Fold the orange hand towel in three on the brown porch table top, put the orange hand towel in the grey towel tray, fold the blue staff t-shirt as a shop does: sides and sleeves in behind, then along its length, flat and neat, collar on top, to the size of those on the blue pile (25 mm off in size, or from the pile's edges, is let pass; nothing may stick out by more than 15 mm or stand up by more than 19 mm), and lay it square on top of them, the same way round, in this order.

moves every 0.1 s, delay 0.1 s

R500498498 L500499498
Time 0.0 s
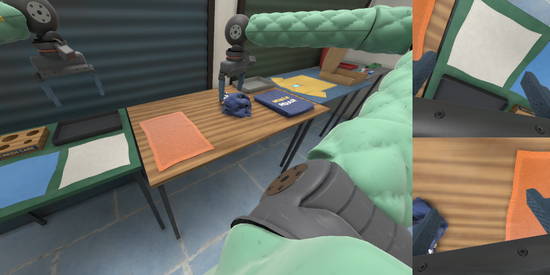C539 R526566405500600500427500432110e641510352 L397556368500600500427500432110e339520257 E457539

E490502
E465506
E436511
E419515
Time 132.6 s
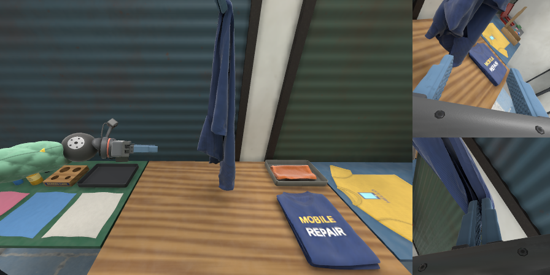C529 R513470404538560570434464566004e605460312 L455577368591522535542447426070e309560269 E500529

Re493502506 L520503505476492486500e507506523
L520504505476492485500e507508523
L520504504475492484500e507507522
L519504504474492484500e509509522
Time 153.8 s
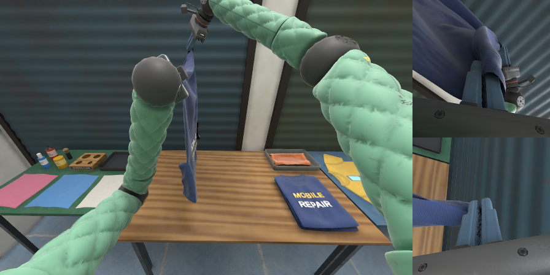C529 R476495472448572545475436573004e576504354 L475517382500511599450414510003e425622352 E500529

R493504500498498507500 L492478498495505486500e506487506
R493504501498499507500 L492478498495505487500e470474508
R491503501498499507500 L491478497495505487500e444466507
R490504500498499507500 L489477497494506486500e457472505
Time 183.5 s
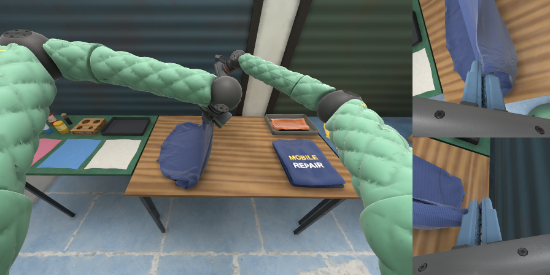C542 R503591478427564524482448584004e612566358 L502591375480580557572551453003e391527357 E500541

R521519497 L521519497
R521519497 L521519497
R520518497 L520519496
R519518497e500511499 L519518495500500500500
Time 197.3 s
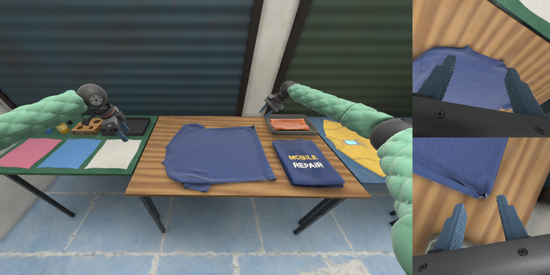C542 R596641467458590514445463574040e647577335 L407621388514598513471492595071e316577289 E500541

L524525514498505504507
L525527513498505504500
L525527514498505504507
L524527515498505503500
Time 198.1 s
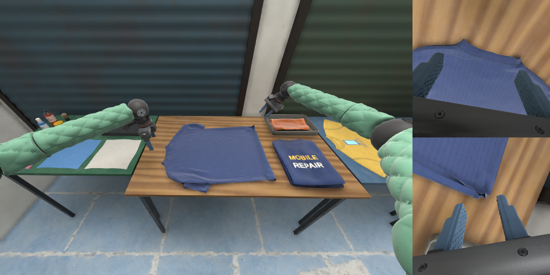C542 R596641466458590514445462574040e648577334 L427645401505600503486498599093e333591312 E500541

L524527514498505503500e531514530
L519525511499503502500
L515525508
L513525507
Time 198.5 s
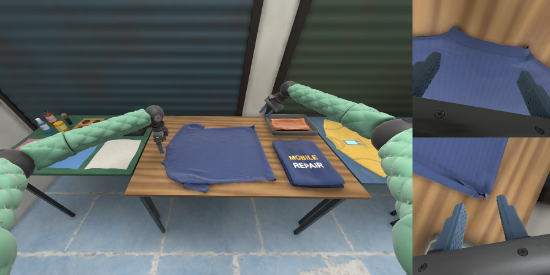C542 R595641466458590514445462574040e647577334 L438660408500600499492501600100e345598323 E500541

L512525507
L512525507
L511524507
L507522503
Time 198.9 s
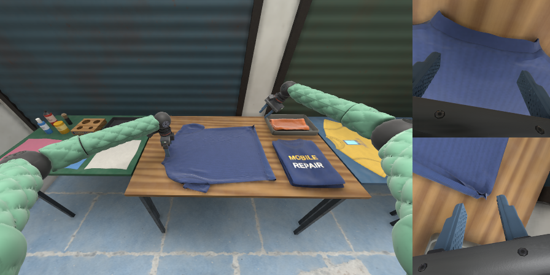C542 R595641466458590514445462574040e648577334 L443670411500600499492501600100e349603325 E500541

L502519500
L499510499
hold
hold
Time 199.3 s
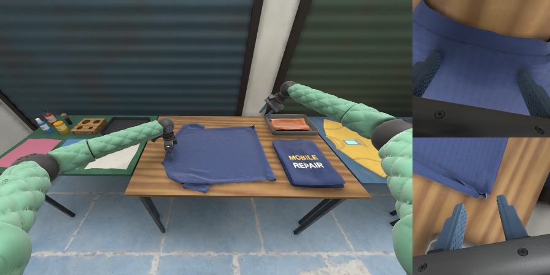C542 R595641466458590514445462574040e648577334 L445678412500600499492500600100e352607326 E500541

L500498499
hold
hold
L498498500
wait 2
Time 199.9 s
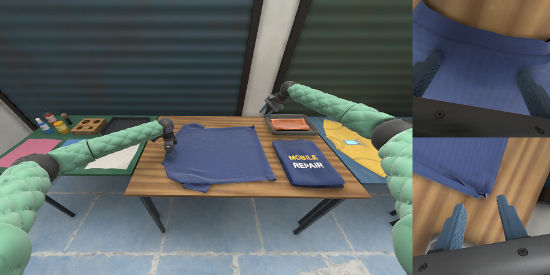C542 R595641466458590514445462574040e647577334 L444678412500600500492500600100e352606326 E500541

L499499499
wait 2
L499500498
L499501498
hold
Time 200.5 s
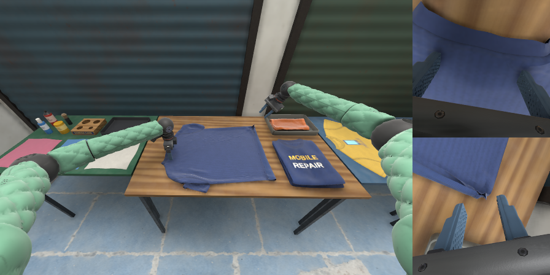C542 R595641466458590514445462574040e648577334 L444678412500600500492500600100e352607326 E500541

L499499499
hold
hold
L499501499
L499503499
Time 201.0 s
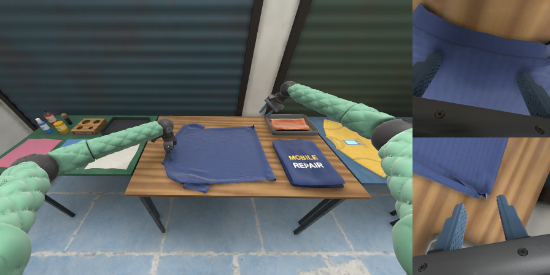C542 R595641466458590514445462574040e648577334 L444679412500600500492500600100e352607326 E500541

hold
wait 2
L500500499
hold
L499500499
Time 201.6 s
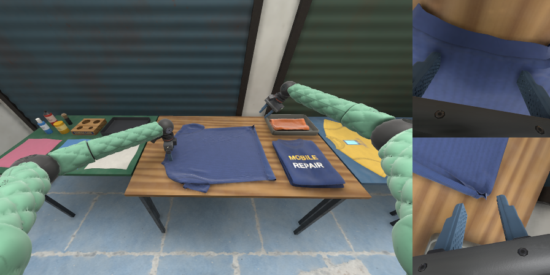C542 R595641466458590514445462574040e648577334 L444680412500600500492500600100e352607326 E500541

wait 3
L499500499
L500501499
hold
hold
R492503498498504497508 L494501498
R485508497496508495515 L489501498e499498500
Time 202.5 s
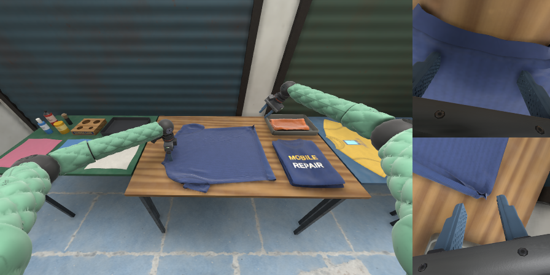C542 R595641466458590514445463575040e647577334 L444680412500600500492500600100e352607325 E500541

R480509497496509494500 L487501498
R481508497496510493514 L487501498
R482508497495510493500 L487500498
R482509497496509494508 L486501498
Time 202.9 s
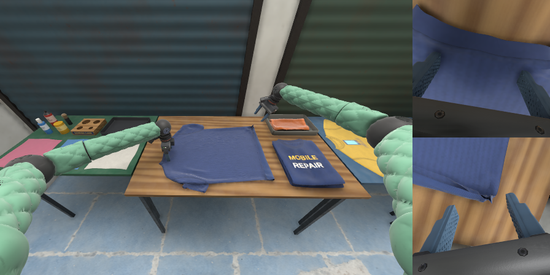C542 R587646465469594513454473585062e643575338 L439680412500600500492500600100e349606323 E500541

R483509497496509494500 L487501498
R483509496495510494507 L487500498
R483509496496510494500e476500518 L487501498
R483509497496509494508 L487501498
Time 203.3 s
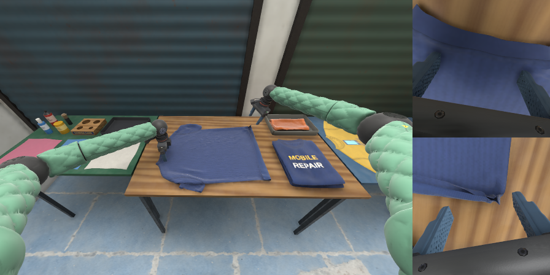C542 R580651464480597510465483592077e638574342 L434680412500600500492500600100e346605321 E500541

R482508497496509493500 L487501498
R482510496496510493507 L487501498
R483509497496510494500 L487501498
R484510497495510494508 L487501498
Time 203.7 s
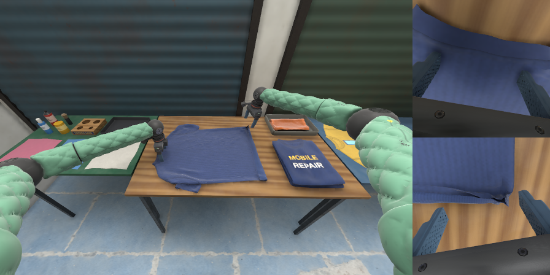C542 R573656463491599506478492597092e631574347 L429680411500600500492500600100e344604319 E500541

R483509497495509494500 L487501498
R484509497496508494500 L488501498
R491505497498506496500 L492501499
hold
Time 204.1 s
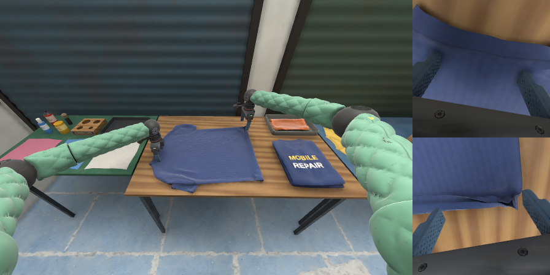C542 R567660463499600500490500600100e624575351 L425680411500600500492500600100e342603317 E500541

hold
R501498499
hold
hold
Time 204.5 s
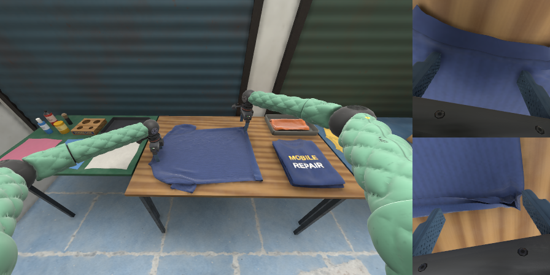C542 R566661462500600500492500600100e623575352 L425680411500600500492500600100e342603317 E500541

R501499499
R503499499
hold
R501499499
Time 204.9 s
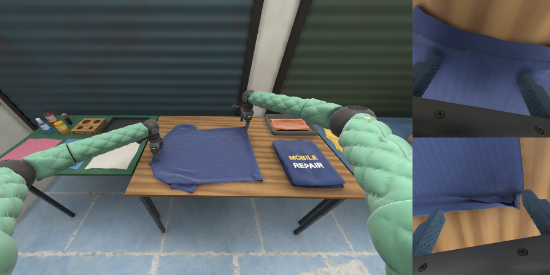C542 R566661462500600500492500600100e623575352 L425680411500600500492500600100e342603317 E500541

hold
hold
R493513496e483509508
R486527492
R483532491
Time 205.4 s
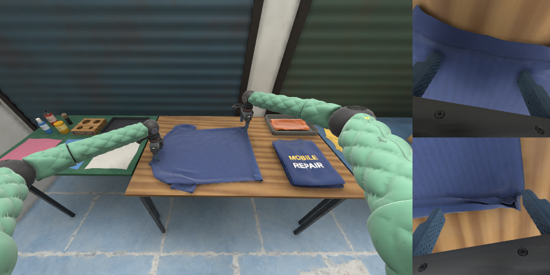C542 R564665462500600500492500600100e621577352 L424680411500600500492500600100e342603317 E500541

R484531492
R491522495
R501512497
R504506499
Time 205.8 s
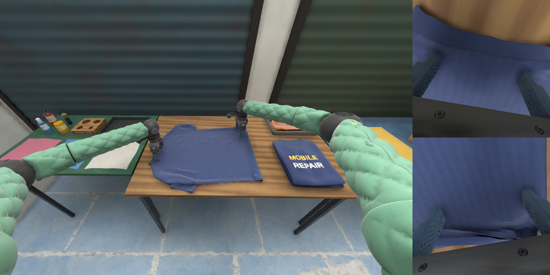C542 R559677459500600500492500600100e618583352 L425680411500600500492500600100e342603317 E500541

R504506499
R502504499
hold
hold
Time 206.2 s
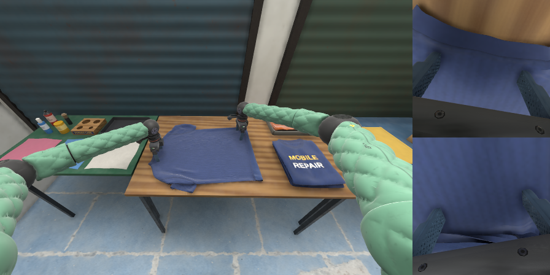C542 R560680459500600500492500600100e618584352 L425680411500600500492500600100e342603317 E500541

hold
R508499500e491503503
R515499501e493503503
R519499502e494504502
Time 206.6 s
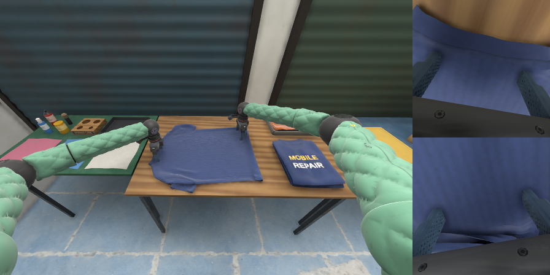C542 R563680460500600500492500600100e619583352 L425680411500600500492500600100e342603317 E500541

R518499501
R519499501
R518499501
R517499501
